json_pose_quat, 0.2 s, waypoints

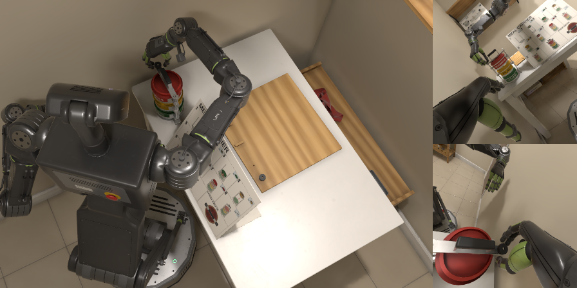R 498 7 227, 0 0 -100, -29 96 0, 31, tips 15 23 124, 24 70 125, 6 70 125, -10 40 65, -22 40 58. L 234 252 144, 21 -31 -93, -55 75 -37, 96, tips 15 12 123, 21 -106 124, 4 -106 125, -13 -107 122, -28 -104 102. Base. Camera -356 -372 1650, 39 6 -92, 24 -97 4
{"right": {"position": [0.498, 0.007, 0.227], "rotation": [0.000, 0.147, -0.989, -0.002], "gripper": 0.031, "thumb": [0.015, 0.023, 0.124], "index": [0.024, 0.070, 0.125], "middle": [0.006, 0.070, 0.125], "ring": [-0.010, 0.040, 0.065], "little": [-0.022, 0.040, 0.058]}, "left": {"position": [0.234, 0.252, 0.144], "rotation": [0.055, -0.303, 0.934, -0.182], "gripper": 0.096, "thumb": [0.015, 0.012, 0.123], "index": [0.021, -0.106, 0.124], "middle": [0.004, -0.106, 0.125], "ring": [-0.013, -0.107, 0.122], "little": [-0.028, -0.104, 0.102]}, "base": [0.000, 0.000, 0.000]}

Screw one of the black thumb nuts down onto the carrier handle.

{"right": {"position": [0.498, 0.008, 0.227], "rotation": [0.001, 0.378, -0.926, -0.002], "gripper": 0.032, "ring": [-0.010, 0.040, 0.066], "little": [-0.021, 0.040, 0.059]}, "left": {"rotation": [0.055, -0.303, 0.934, -0.183]}}
